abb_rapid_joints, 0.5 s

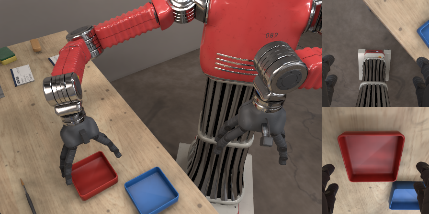R joints 59 61 -45 90 -99 90 65, 556 -407 972, 18 19 -96, -73 68 0, 126, tips 18 -74 147, 18 74 147, -18 74 146, -18 -74 147. L joints 104 13 -87 82 -80 97 -20, 518 -4 1097, 0 0 -100, 0 -100 0, 126, tips 18 74 147, 18 -74 147, -18 -74 147, -18 74 147. Torso joints 451. Camera 957 -129 1625, -70 -14 -70, -20 98 0
T_ROB_R: MoveAbsJ [59.3,60.7,-45.4,90.0,-99.5,90.3,65.0], vmax, fine, tool0;
T_ROB_R: g_MoveTo 126.1;
T_ROB_R: Set_thumb [18.4,-73.7,146.6];
T_ROB_R: Set_index [18.4,73.9,146.5];
T_ROB_R: Set_middle [-18.4,74.1,146.3];
T_ROB_R: Set_ring [-18.4,-73.6,146.9];
T_ROB_L: MoveAbsJ [103.9,12.6,-86.6,81.6,-80.0,97.2,-20.0], vmax, fine, tool0;
T_ROB_L: g_MoveTo 126.1;
T_ROB_L: Set_thumb [18.4,74.0,146.6];
T_ROB_L: Set_index [18.4,-74.0,146.6];
T_ROB_L: Set_middle [-18.4,-74.0,146.6];
T_ROB_L: Set_ring [-18.4,74.1,146.5];
Set_torso [450.8];

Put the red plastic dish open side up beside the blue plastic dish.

T_ROB_R: MoveAbsJ [54.9,60.5,-46.6,88.3,-101.3,84.9,63.6], vmax, fine, tool0;
T_ROB_R: Set_index [18.4,74.7,146.8];
T_ROB_R: Set_middle [-18.4,74.2,146.2];
T_ROB_R: Set_ring [-18.4,-73.8,146.8];
